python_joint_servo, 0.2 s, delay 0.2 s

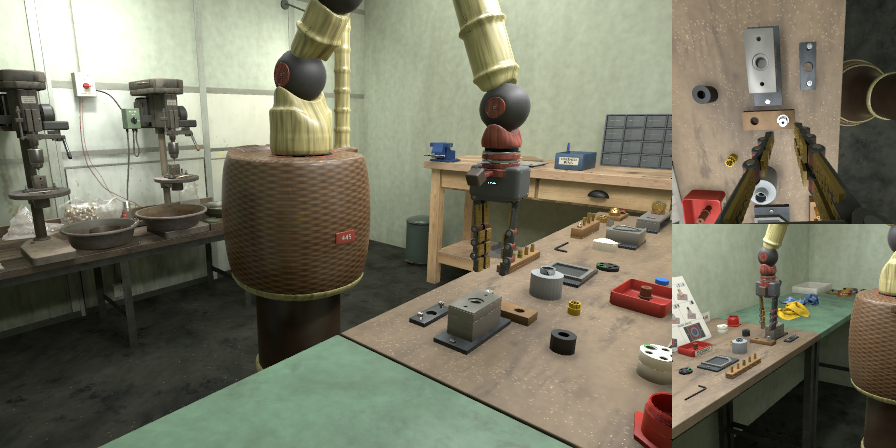R joints -6 37 14 109 0 20 -88, 554 56 910, 1 0 -100, -100 -6 -1, 32. Torso joints 341. Base. Camera 963 -682 1174, -74 63 -23, 65 76 -1
arm.servo_j([-0.104, 0.640, 0.243, 1.894, -0.001, 0.353, -1.528])
arm.gripper.move(0.032)
torso.move(0.341)
base.move(0.000, 0.000, 0.000)

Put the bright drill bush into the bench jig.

arm.servo_j([-0.078, 0.694, 0.264, 1.861, 0.001, 0.310, -1.555])
